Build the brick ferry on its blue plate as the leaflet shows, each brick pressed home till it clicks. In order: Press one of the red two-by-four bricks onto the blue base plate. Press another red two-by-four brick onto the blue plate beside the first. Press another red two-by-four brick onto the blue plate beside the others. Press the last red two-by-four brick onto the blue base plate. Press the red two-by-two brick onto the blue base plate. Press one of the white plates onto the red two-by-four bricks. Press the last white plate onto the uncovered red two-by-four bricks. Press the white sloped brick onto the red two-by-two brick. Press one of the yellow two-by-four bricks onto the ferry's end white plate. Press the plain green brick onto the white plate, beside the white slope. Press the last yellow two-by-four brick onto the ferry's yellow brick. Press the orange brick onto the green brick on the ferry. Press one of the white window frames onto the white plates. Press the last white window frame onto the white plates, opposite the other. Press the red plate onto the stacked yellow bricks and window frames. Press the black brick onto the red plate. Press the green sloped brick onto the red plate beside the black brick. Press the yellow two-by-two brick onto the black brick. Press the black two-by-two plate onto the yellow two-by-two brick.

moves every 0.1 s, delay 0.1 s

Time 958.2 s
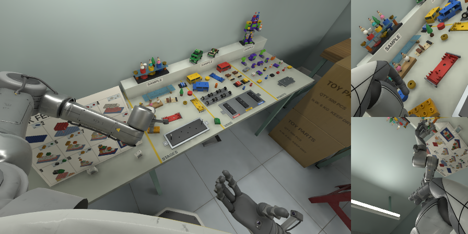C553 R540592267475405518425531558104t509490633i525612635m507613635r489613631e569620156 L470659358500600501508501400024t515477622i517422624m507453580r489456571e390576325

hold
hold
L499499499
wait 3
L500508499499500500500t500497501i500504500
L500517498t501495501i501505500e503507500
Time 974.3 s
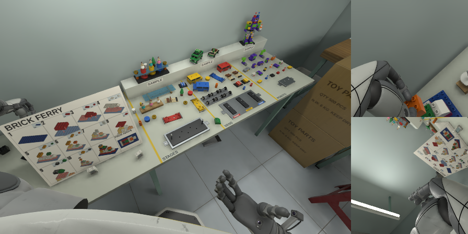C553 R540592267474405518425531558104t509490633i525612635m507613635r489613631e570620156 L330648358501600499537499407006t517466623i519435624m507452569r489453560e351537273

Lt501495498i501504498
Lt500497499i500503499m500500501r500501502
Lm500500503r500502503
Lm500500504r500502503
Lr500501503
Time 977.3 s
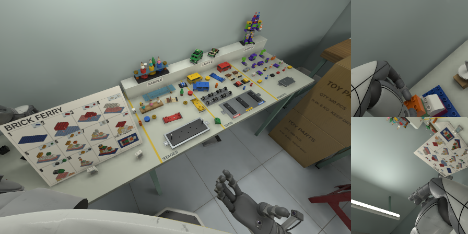C553 R540591267474405517425531558104t509490633i525612635m507613635r489613631e570620156 L331657358500600501539501408010t517469621i519434622m507452570r489454562e350545273

L501492499
L501487499i499496501m500501503r500501503
L501482499i499496501m500501506r500501505
L501480499t500501501m499501507r500501506
L501486499i500498501m499500506r500501506
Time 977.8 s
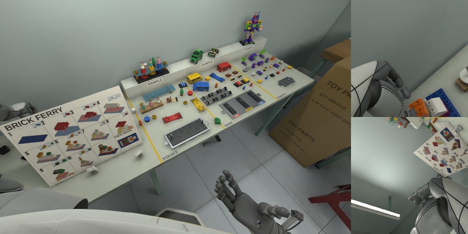C553 R540592267474405518425531558104t509490633i525612635m507613635r489613631e570620156 L331650358500600502539501408012t517469621i518430623m507453575r489455567e350539272

Lm500500504
hold
Lm500500502r500500501
L501499500
Lt499503503i499495504
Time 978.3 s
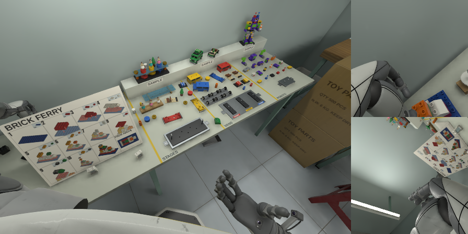C553 R540592267474405518425531558104t509490633i525612635m507613635r489613631e570620156 L331649358500600501539501408013t516470622i518429624m507453580r489456571e350538272

Lt497514510i498482511
Lt494529512i498469511
Lt494533507i499467505
Lt496526501
Li501490499
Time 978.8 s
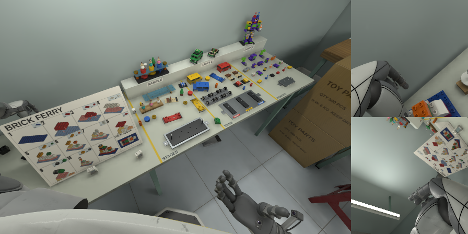C553 R540592267474405518425531558104t509490633i525612635m507613635r489613631e570620156 L331649358500600501539501408066t510504634i516391635m507453580r489456571e350538272

Lt499506499
hold
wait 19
L501496500t500498501i499503501
L503486501t501494501i500508501
L506475502t502491501i500511501
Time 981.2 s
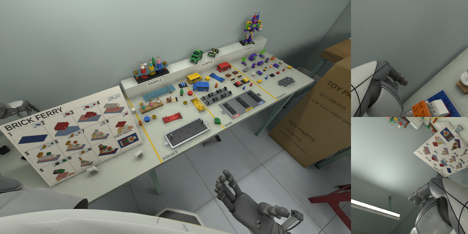C553 R540592267474405518425531558104t509490633i525612635m507613635r489613631e570620156 L331648358500600501539501408072t509509633i516389635m507453580r489456571e350536272

L513465504501499500500t502490500i500511500
L519461506500498500500t501493500i500510500
L526461507500498500500i500510500
L533463508500498500500t501498498i500511500
L538464510t501495500i500511500
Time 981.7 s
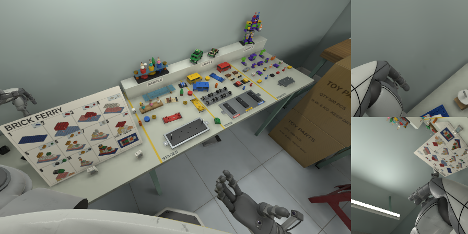C553 R540592267475405517425531558104t509490633i525612635m507613635r489613631e570620156 L341629362500600502541502409052t511498634i516407636m507453580r489456571e352523268

L541467511499498500500t502491500i500511500
L543469512t502490500i500505500
L546472513500498501500t502489500i500505500
L548474512501498501500t502490500
L548476512500498500500t500501500i500502500
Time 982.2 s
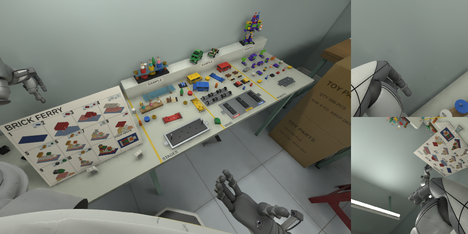C553 R540592267475405517425531559104t509490633i525612635m507613635r489613631e570620156 L361614368500600502544502410035t513487634i516418636m507453580r489456571e353521268

L549478511500498499500t500491499i501513498m500500498r500500499
L551481510500498500500t500501500i500501500m500499500r500500501
L551483509500497500500t500497500
L552485508500497500500t500498501i499494501m500500501e509506532
L553488507500498500500
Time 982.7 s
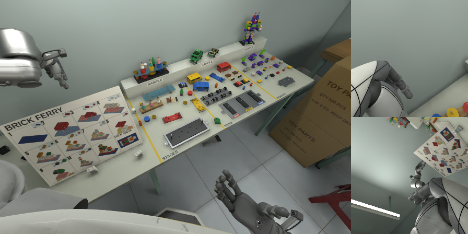C553 R540592267475405518425531558104t509490633i525612635m507613635r489613631e570620156 L391602374500600503549502413027t513481634i517422635m507453580r489456572e355525282

L553490506500498500500
L548493503500497500500t500499500
L542495502
L527497500500499500500
L511498499
